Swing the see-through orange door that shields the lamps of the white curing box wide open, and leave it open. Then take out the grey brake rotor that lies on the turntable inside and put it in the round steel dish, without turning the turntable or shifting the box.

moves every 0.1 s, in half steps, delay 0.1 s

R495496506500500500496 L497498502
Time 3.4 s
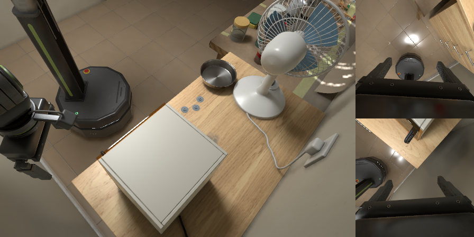C559 R438621296500600500504500400110e386546345 L515621488500600500504500400110e451590515

R499500508497506500500
R503504513494514499490
R506508518492520496500
R513510523489528496484
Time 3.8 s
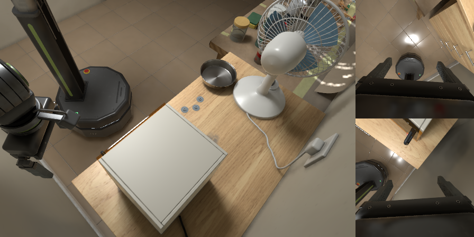C559 R439623298501600497495497400101e385544345 L515621488500600500504500400110e451590515

R515514526488532497500
R515516526486532495493
R515516526488534494500
R514514525488534494494
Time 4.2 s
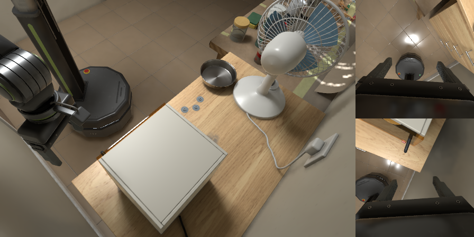C559 R444627303501599487470488406087e384544345 L515621488500600500504500400110e451590515

R514514525487534493500
R514514525487532493493
R514512525485530491500
R513512523483530488495
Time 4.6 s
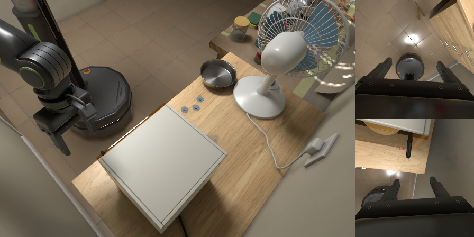C559 R448631308502597476447480418074e383548345 L515621488500600500504500400110e451590515

R512510521482530486500
R512510521482528484496
R512508519481524482500
R509508518480522480495
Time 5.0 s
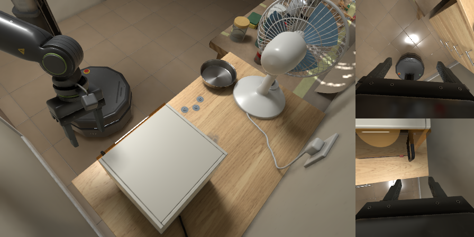C559 R451634312507592461429477434065e381554346 L515621488500600500504500400110e451590515

R508506517478522479500
R508504514477520477495
R508502514477518477500
R507502515477518477496
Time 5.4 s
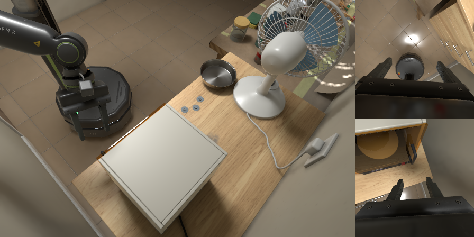C559 R454636315514582445416480449055e378563348 L515621488500600500504500400110e451590515

R507502515477518477500
R508502514478518479495
R508502514477518480500
R507502515476518478496
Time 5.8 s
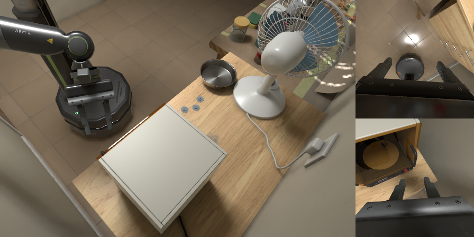C559 R456637318517569430407487465046e376578353 L515621488500600500504500400110e451590515

R507502515477518477500
R505500514478516479500
R503500513481514482500
R501500512485510487500
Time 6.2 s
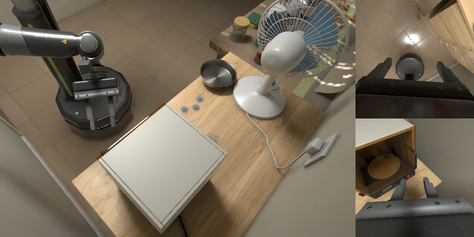C559 R458637321517554418402498478042e376593361 L515621488500600500504500400110e451590515

R501500507491506492500
R500498503496502498497
R497498500500500500497
R496496501500500500497
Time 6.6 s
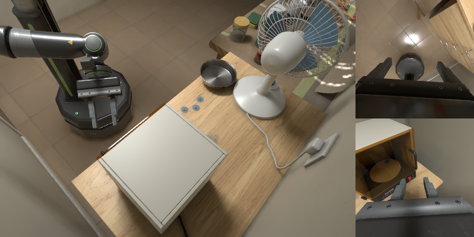C559 R458638321517550415402500481042e376597364 L515621488500600500504500400110e451590515

R497496502500500500497
R497498502500500500497
hold
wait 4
R495496504
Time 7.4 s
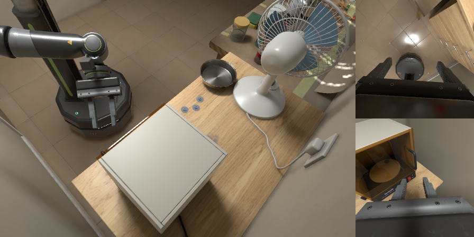C559 R458638321517550415402500481039e376597364 L515621488500600500504500400110e451590515

hold
R498496504
hold
hold
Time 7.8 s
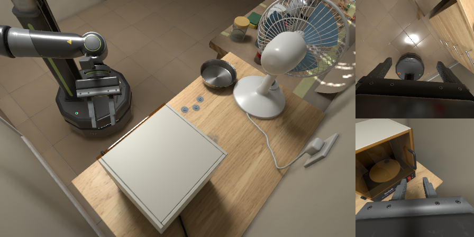C559 R458637322517550415402500481039e376597364 L515621488500600500504500400110e451590515

R500496487497508500497
R503496472492518499490
R508496461489526499500
R512496453487530500484
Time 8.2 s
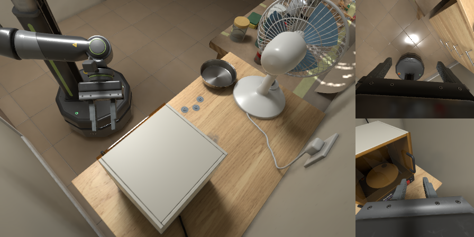C559 R459637316506546411400500493029e383600365 L515621488500600500504500400110e451590515

R510494451487532500500
R507494457487528500496
R501500459492520499500
R496506460494512499500
